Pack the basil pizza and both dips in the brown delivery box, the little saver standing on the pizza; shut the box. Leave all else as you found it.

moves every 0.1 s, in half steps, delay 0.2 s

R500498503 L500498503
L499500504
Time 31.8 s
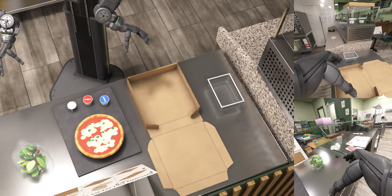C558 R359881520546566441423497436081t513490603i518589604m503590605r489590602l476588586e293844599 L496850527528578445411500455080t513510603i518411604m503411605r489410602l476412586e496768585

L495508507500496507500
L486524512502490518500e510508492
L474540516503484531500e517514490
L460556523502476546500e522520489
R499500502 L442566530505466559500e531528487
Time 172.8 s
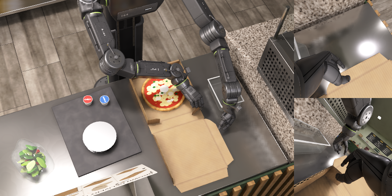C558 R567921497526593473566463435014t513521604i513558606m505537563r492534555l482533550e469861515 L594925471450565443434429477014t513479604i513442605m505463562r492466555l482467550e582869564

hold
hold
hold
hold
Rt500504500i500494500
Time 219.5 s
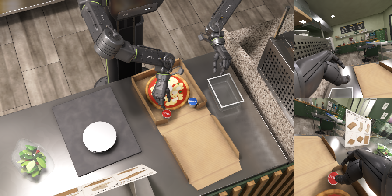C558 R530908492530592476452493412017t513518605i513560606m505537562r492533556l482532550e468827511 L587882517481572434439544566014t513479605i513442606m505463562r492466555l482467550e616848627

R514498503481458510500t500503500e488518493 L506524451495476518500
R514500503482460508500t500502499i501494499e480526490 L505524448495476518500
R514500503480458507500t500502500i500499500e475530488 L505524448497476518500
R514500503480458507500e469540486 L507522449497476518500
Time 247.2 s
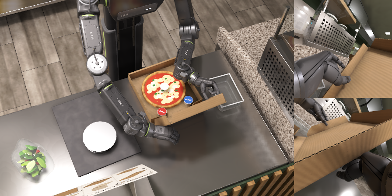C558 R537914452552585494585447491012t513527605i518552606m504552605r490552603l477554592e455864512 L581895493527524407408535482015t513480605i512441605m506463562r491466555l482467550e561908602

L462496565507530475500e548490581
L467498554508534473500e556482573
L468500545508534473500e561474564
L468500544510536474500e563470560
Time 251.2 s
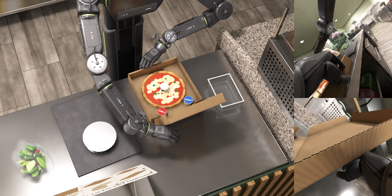C558 R537914453552585494585447491012t513527605i518552606m504552605r490552603l477554592e455864512 L504926554464585461557553562013t513479605i513443605m506463562r491466555l482467550e599886618

R461498562500502500500 L501500492
R461498562 L503500493
R464500561 L503500493i499498501
R466500560501500498500 L505500491i499497501
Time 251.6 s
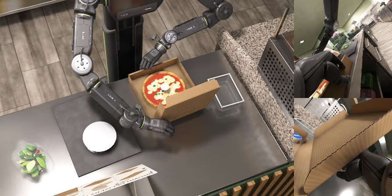C558 R531914462552585493585448490012t513527605i518552606m504552605r490552603l477554592e439864511 L504926553464585461558553562013t513479605i513444605m506463562r491466555l482467550e599886617

R469498559 L504500491i498497501
R475498555 L504500491
R479498550500500500500 L504500491i498497500
R483498545 L506500490i498496500
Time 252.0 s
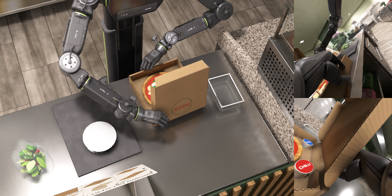C558 R525913472552585493584448489012t512528605i518552606m504552605r490552603l477554592e426863513 L505926551464585461558553562013t513479605i513444606m506463562r491466555l482467550e599886616

R487498540t502498500 L506500490i498495500
R492496533 L505500491
R493494529t502498501 L503500493i499495500
Rt503497501
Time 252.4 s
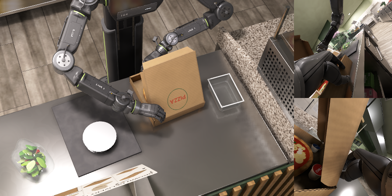C558 R522913480552585493585448489011t511528604i518552606m504552605r490552603l477554592e419861514 L506926550464585461558553562013t513479605i512444605m506463563r491466555l482467550e600885615

R498498512 Li499494501
Lr501501501
Rt505496501 Li498493501
Rt506496501
Rt506495501 Li498492501r500500501
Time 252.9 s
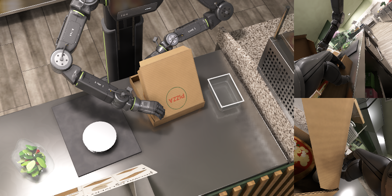C558 R522912482552585493585448490010t510529604i518552606m504552605r490552603l477554592e417860514 L506926549464585461558553562013t513479605i513445605m506463563r492466555l482467550e600885615

R496500509t507495501
R497498514 Li497491501
R495498518t508494501
R496496516501498498500 Li497491501
R498496516 Li497490501
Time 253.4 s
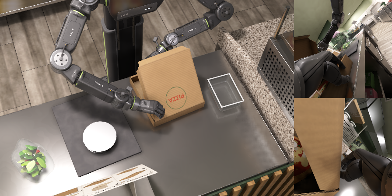C558 R522912483552585493585448490011t511529604i518552606m504552605r490552603l477554592e416860514 L506926549464585461558553562013t513479605i513444605m506463563r492466556l482467550e600885615

R498496516t506493501 Lr499500500
R496496516
R497496514
R497496514 Li497491500
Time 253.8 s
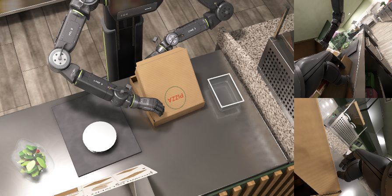C558 R521911486552585494584447490012t514527604i518552606m504552605r490552603l477554592e415860515 L506926549464585461558553562013t513479605i513443605m506463563r492466556l482467550e600885615

R497496514
R498496512t502495502 Li498492500
Li498494500
Rt501496502 Lr501500500
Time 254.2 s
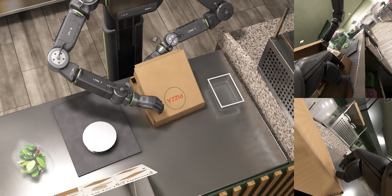C558 R521910488553585494584447490013t516526604i518552606m504552605r490552603l477554592e414859515 L506926549464585461558553562015t513479605i512440605m506463563r491466555l482467550e600885615

Rt500497501 Li499495500
Li499496500
Rt500497500
R499500497t499498500 Li499497501 B499500500
R500500494 Li499498501 B497499501
R500500489500502500500t498498500 B495499503
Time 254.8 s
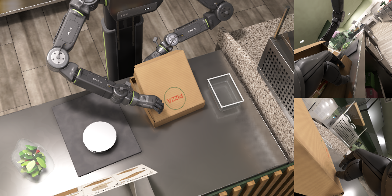C558 R521910488553585494584447490013t515526605i518552606m504552605r490552603l477554592e413858515 L506926549464585461558553562015t513479605i512440605m506463563r492466555l482467550e600885615

R499498487 Li499500500 B493499504
R500498483 Li501503500 B490498505
R501498477498504499500 Li501504499 B488498506
R500500472t500498500 Li501504499 B487498507
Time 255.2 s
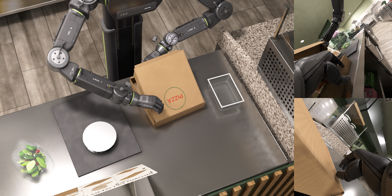C558 R521910488552585494584447490013t513527605i518552606m504552605r490552603l477554592e413858516 L505926551464585461557553563016t513479605i511438606m506463562r492466555l482467550e599885617

R499500470499504502500 B486497507
R500500468499504502500 B486497508
R499498465500504500500 B485497508
R501498466500504500500t502497501 B485497508
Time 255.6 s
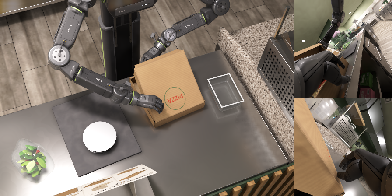C558 R521910489552585494584447491012t511527604i518552606m504552605r490552603l477554592e414859519 L504926556465585460556553564014t513479605i513442605m506463562r492466555l482467550e596885625

R501498468500504500500 B486497508
R500500470500504500500 B487498507
R502500470500504500500 B487498506
R501500474500504500500 B489498506
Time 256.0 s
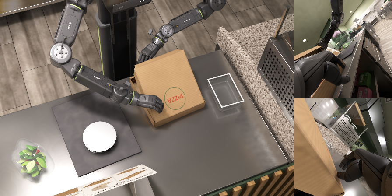C558 R520910489552585494585448491013t512527604i518552606m504552605r490552603l477554592e416859522 L502926562466585459554553565014t513479605i513442605m506463562r492466555l482467550e592885633

R501498478498504499500 B491498505
R501500483 B493499504
R501500489t502498501 B495499502
R500500496
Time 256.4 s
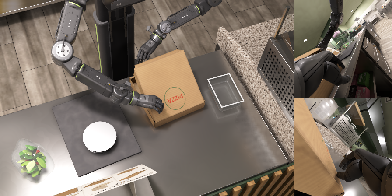C558 R521910489552585494585447490013t512526604i518552606m504552605r490552603l477554592e417860525 L500926567467585458553553566014t513479605i513442605m506463562r492466555l482467550e589885639

Rt501498501
hold
hold
hold
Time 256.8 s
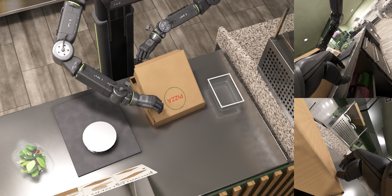C558 R520910488552585494584447491012t514527605i518552606m504552605r490552603l477554592e417860526 L500926568467585458553553566014t513479605i513442605m506463562r492466555l482467550e588885640

Rt499497501 L491460481507486503500t500503500i500497500
Rt499497500 L482422458513472506500t500509500i500491500
L475396444517462510500i500492500
L474392442520462509500e472512405
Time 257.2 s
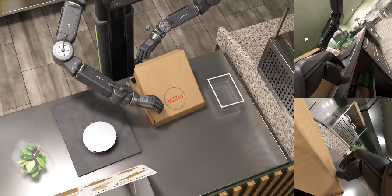C558 R520910488552585494584447490012t513527605i518552606m504552605r490552603l477554592e417860526 L499925567467585459551553568014t513480605i513442605m506463562r492466555l482467550e588885639

L480390440522462510500e467502392
L487388439525466512500
L501390432531476514500
L515396430535486514500
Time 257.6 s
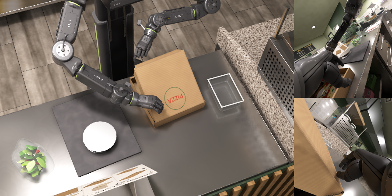C558 R520910488552585494584447490012t513527604i518552606m504552605r490552603l477554592e417860526 L496906556471588462530546584027t512488605i513434605m506463562r492466555l482467550e584887623

Rt499498501 L528400427539492516500
L532408427540496519500
L536426424535498519500
L538450423530500516500
